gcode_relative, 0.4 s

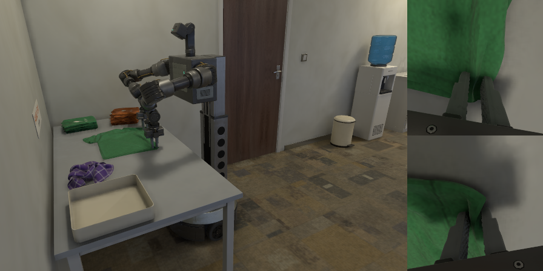R 325 -239 795, 8 11 -99, -100 3 -7, 17. L 373 112 795, 0 -14 -99, -100 3 0, 16. Base. Camera 835 1636 1454, -44 -82 -36, -88 48 -2

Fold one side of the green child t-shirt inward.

T1 G91 G1 X3.7 Y0.0 Z0.3 A-0.1 B0.1 C0.0 S10.0
T2 G91 G1 X2.8 Y-0.1 Z0.0 A0.0 B0.1 C0.0 S10.0
